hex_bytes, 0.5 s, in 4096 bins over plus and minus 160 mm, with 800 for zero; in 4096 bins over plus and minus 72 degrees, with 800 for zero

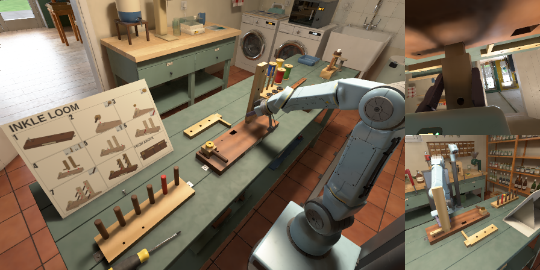R 237 512 763, -52 70 50, -69 0 -72, 50. Camera 601, 3 65 76, 100 -5 0

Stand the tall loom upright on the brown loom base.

8288038298018077FD729
